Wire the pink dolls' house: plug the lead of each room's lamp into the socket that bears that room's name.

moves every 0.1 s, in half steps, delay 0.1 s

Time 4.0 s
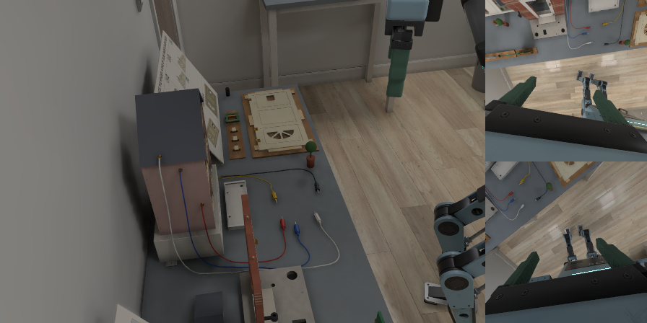C539 R583593487499600500529501596110e615566552 L552583395499600500528500596110e620557373

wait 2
L501502497
L502504495503498501500
L504506491508498503500
L507508487511498503500e515510481
L505510484513496504500e519510481
L508512485515496503500e521516476
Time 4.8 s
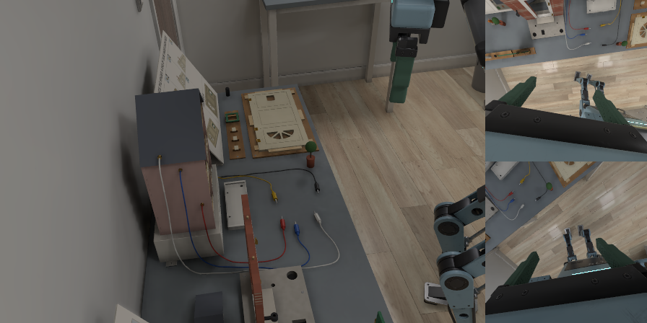C539 R583593487499600500529501596110e615566552 L553585393498600505527496596110e623559370

L508518485518496504500e522522468
L507522483519494506500e525528465
L508524485523494506500e526532462
L509526486525496505500e525538460
L509530491528496506500e524544459
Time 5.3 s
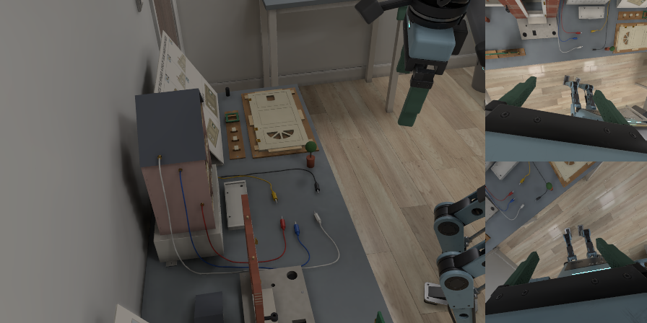C539 R583593487499600500529501596110e615566552 L555590389492597522523480595110e629566361

L505532497530496505500e522548460
L503534501531498504500e520552460
L504538507531500504500e516558460
L503542514533500503500
L499542521532500501500
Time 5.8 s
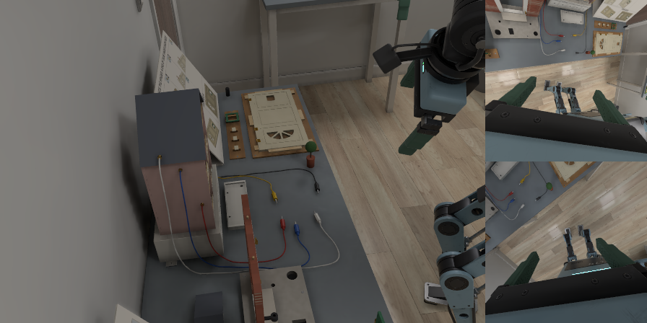C539 R583593487499600500529501596110e615566552 L557599388487587548523455587110e635579350

L498544526530502501500e495568469
L498546535529506499500e488570472
L496548545526508498500e479572477
L492550551522510495500e467572483
L490554555518510495500e459568490
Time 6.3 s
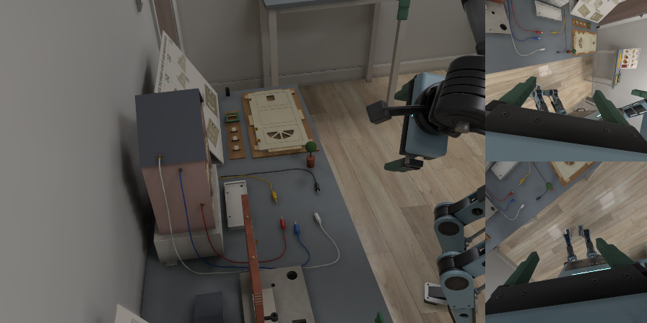C539 R583593487499600500529501596110e615566552 L556612397489570571525433570110e633599342

L484560560512512496500e453564495
L480564562504512500500e445560501
L473572566496512502500e438556507
L468574564489510505500e435538513
L466580560483510506500e434532520
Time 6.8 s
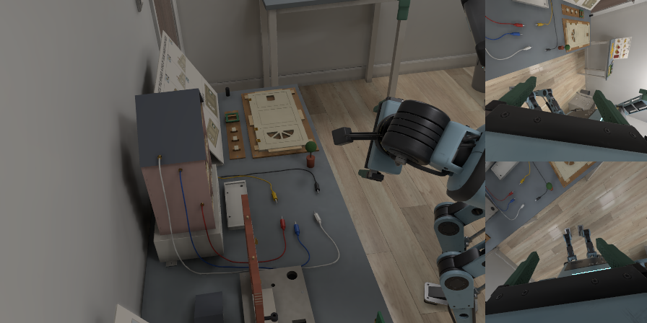C539 R583593487499600500529501596110e615566552 L551628413498564577531427561110e619616341

L464578557478510509500e433528523
Re500500500 L462576553475510513500e433520527
L460570550474510515500e436506528
L460564550472512519500e439502531
L464554543472512521500e445498533
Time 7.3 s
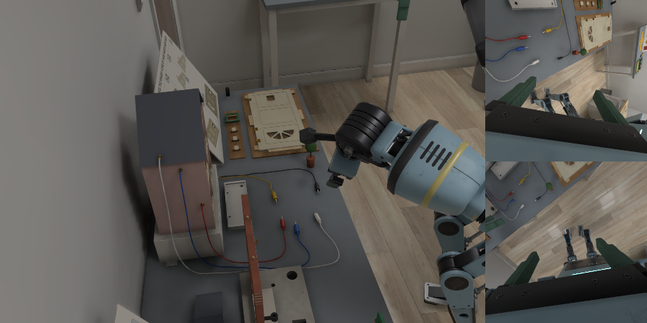C539 R583593487499600500529500596110e615566552 L541650428499578563544444570110e601622348

L468548539474512520500e451496532
L469540536475510522500e456488532
L469534532477510521500e458486533
L472524528479512520500e464484530
L476520523481510519500e471484526
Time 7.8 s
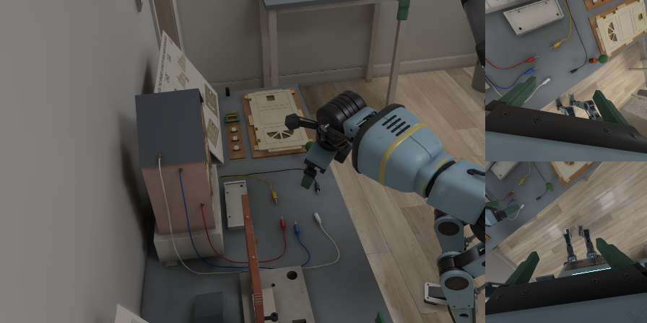C539 R583593487499600500529500596110e615566552 L531662439488590543560472575110e587620357

L479514520482508518500e474484524
L481510516486508516500e480484522
L484508513487508514500e482484518
L485506510490506512500
L490506507493504508500
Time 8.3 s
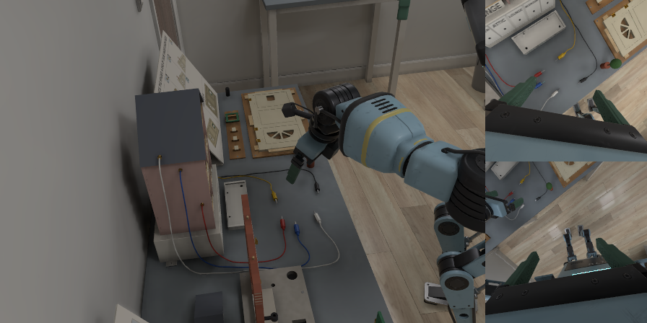C539 R583593487499600500529501596110e615565552 L525665444477593530569494572110e580615364

L494500505496502506500
L496500502497502504500
hold
hold
L495506496500504500495
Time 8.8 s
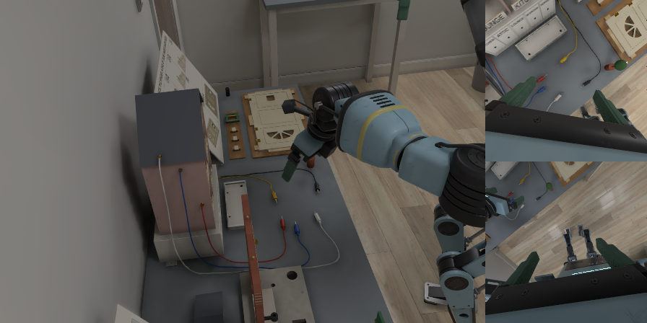C539 R583593487499600500529501596110e615566552 L524666445474593527571500570110e579615366

L490514489500512500481
L484524481500520500500
L479532477500528500486
L476536474500534500500
L476536474500534500485e498510501
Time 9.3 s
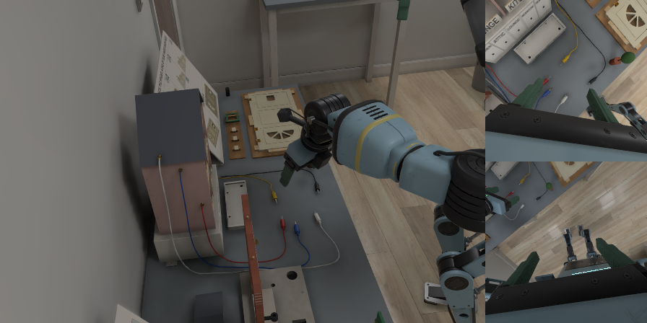C539 R583593487499600500529501596110e615566552 L520671442478593530581500559077e580618365

L477536476500534500500e496508505
L477536476500536500485e491514509
L477538478500536500500e488516513
L477540478500534500487e490516512
L481540481501532502500e488516513
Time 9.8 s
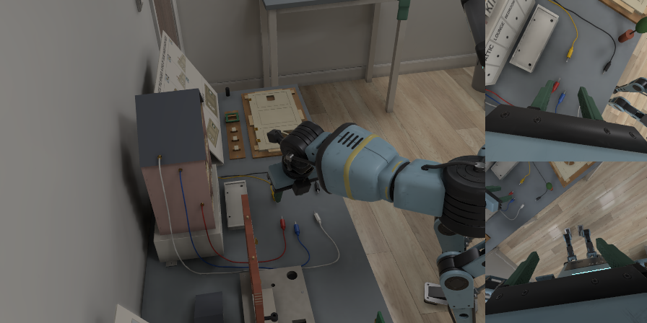C539 R583593487499600500529501596110e615566552 L514681435489593536596500529048e578621366

L486540485498530501496
L491528491498522501500
L495518496500514500500
hold
hold
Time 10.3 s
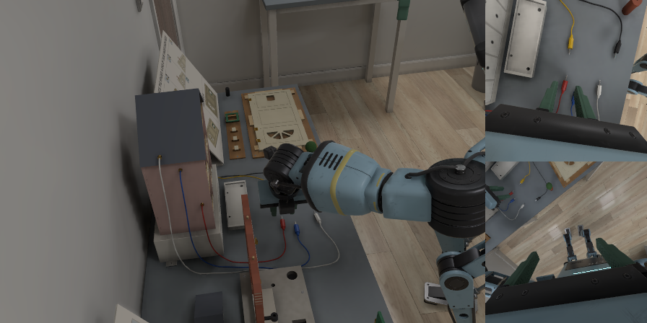C539 R583593487499600500529501596110e615566551 L511690432498593537600500506032e575625370

hold
L500510500501502502500
L500520500501502502495
L500534500500504500500
L500542500500504500500
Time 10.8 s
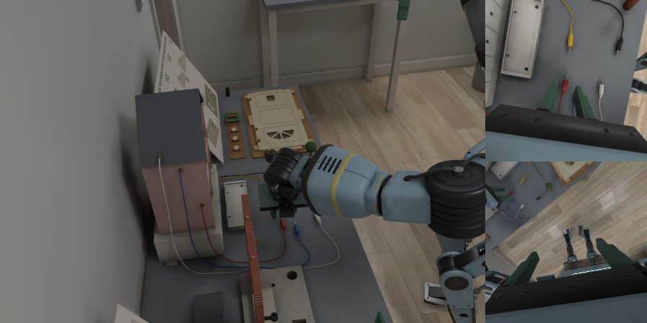C539 R583593487499600500529501596110e615566551 L511692432498593538600501505027e575626370

L500540500
L500528500500502500500
L500518500
L500510500
hold
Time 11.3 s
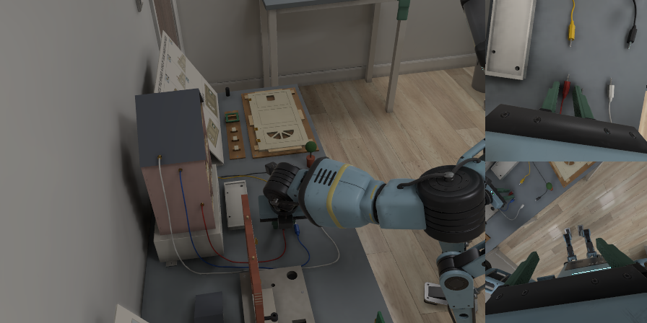C539 R583593487499600500529501596110e615566551 L511701432499593538600500502027e574630372

hold
L500506500500500500473
hold
hold
hold
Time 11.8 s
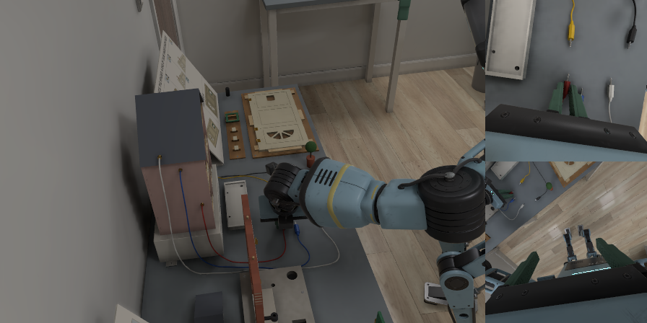C539 R583593487499600500529501596110e615566551 L511701432499593538600501502011e574630371

hold
hold
L498490501498496501500
L496474502498488501500
L495462503500478500500e506476490
L495464503502470499500
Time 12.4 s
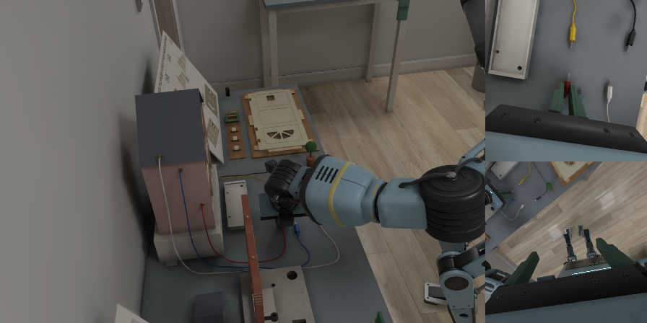C539 R583593487499600500529501596110e615566552 L510698432497593537600501506011e575629371

L492466506500466500500
L490472507500464500500
L488474508500462500500
L487476509500464500500
L484478513500464500500
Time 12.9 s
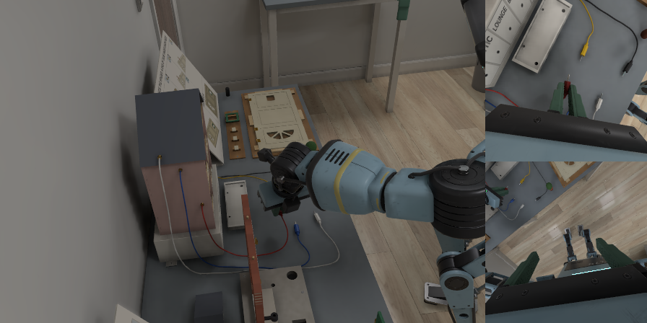C539 R583593487499600500529501596110e615566552 L508690433485593535593501537011e576624369

L480480515500464500500
L479486515500464500500e488484515
L477490516500462500500
L475490517500462500500
L474492515500464500500
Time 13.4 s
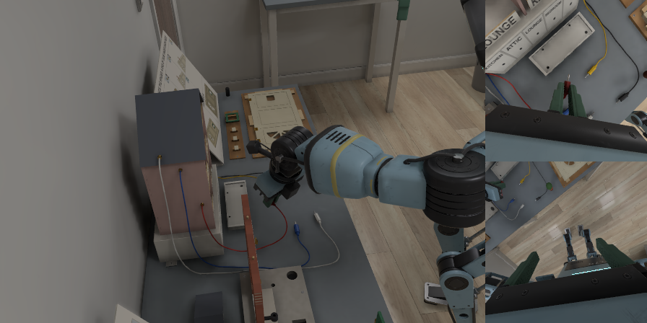C539 R583593487499600500529501596110e615566552 L503685437475593528575501567011e573621372

L474498515500464500500
L473502514500464500500
L475504513500464500500
L475508513500464500500
L475510513500462500500e479498538
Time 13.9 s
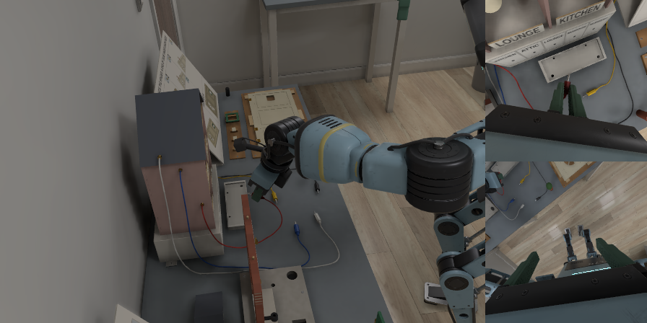C539 R583593487499600500529501596110e615566551 L496684441467593518548500588011e569620379

L476512510500464500500e481496537
L474514507500464500500e482502536
L476518506500464500500e482506539
L475518504498464501500
L477518503499464503500
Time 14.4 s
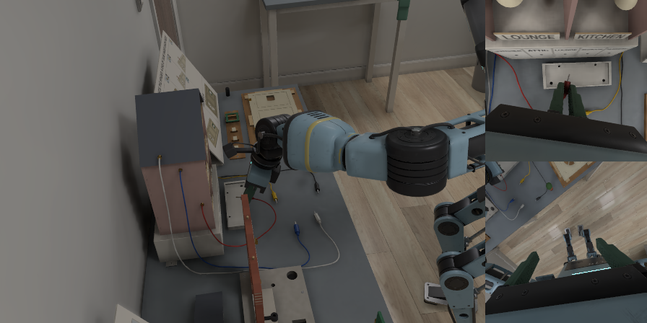C539 R583593487499600500529501596110e615566552 L489688443463593505514500599011e563620389

L476518501501472502500
L475516499500480500500
L481510498
L489506501
hold
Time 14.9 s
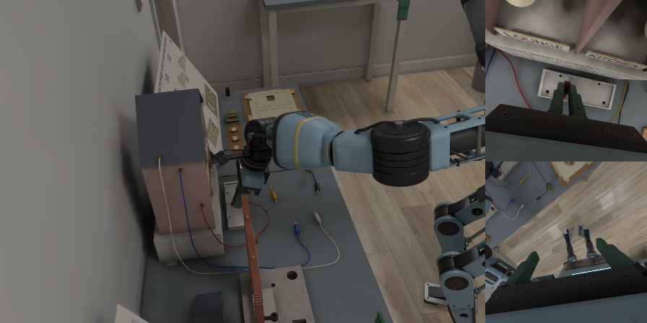C539 R583593487499600500529501596110e615566552 L482692443463593497492500600011e560623398

hold
hold
L497500499
L493500499
L490502498500498500500
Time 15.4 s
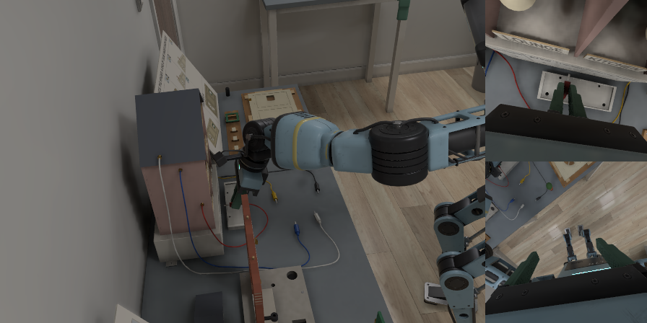C539 R583593487499600500529501596110e615566552 L481693444463593497492500600011e560623398

L490502498
L489500497
L488498499
L488500499
L488500499
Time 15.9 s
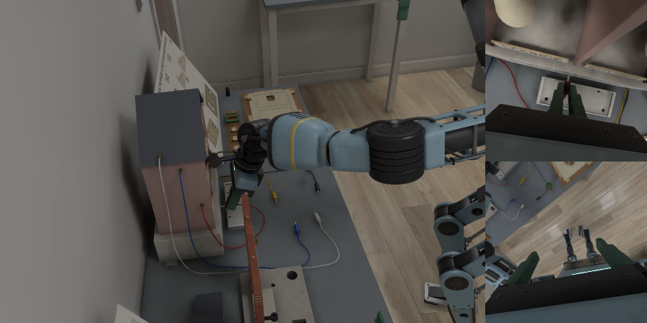C539 R583593487499600500529501596110e615566552 L479693443463593496491500600011e560624401

L488500499
L486500498
L484500499
L484500499
L481500498
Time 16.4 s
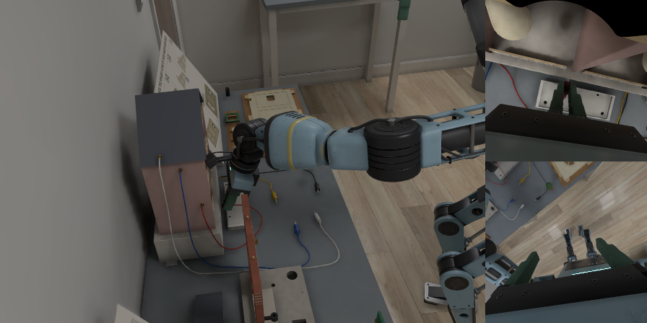C539 R583593487499600500529501596110e615566552 L477693443464593496491501600011e559625403

L479500498
L481500498
L497502499501500502500
hold
hold
